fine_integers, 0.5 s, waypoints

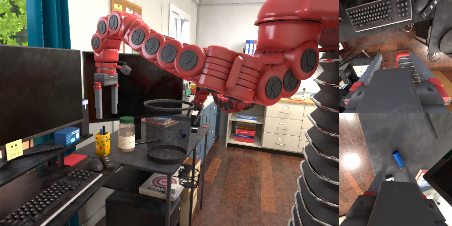R 564 -637 122, 34 -20 -92, 93 -6 36, 50. L 655 168 321, 0 0 -100, 0 -100 0, 80. Camera 165 880 514, 33 -92 -22, -94 -35 4
56358,-63690,12174,20336,18501,1682,4997,65485,16842,32144,-31407,-3,30,8000

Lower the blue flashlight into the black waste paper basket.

60622,-65795,5300,14410,19677,-633,4993,65477,16849,32143,-31417,-5,12,8000
